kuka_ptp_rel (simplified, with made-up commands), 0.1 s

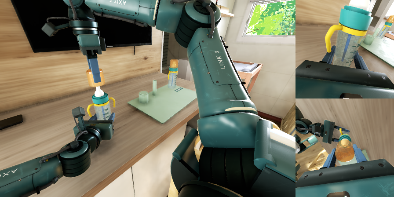R joints 142 35 -121 79 -51 101 144, 467 -235 216, 0 0 -100, 95 -31 0, 50. L joints 88 -1 -101 98 -1 -51 -84, 471 -238 48, 67 -73 -16, -74 -68 0, 55. Torso joints 291. Base. Head -49 29. Camera 89 -68 336, 58 -66 -48, -75 -66 0

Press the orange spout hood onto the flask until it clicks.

R: GRIP(38.5)
L: GRIP(41.4)
